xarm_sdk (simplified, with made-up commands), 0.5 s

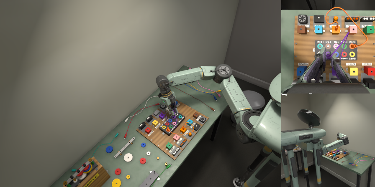R 661 81 104, -35 1 -94, 1 100 1, 11. Base. Camera 208 680 1129, 53 -42 -73, -72 -68 -14
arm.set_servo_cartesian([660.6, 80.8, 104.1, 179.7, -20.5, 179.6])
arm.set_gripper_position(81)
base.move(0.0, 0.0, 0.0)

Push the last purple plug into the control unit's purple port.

arm.set_servo_cartesian([660.0, 80.6, 91.9, 179.7, -19.7, 179.7])
arm.set_gripper_position(44)
base.move(-0.1, 0.0, 0.0)
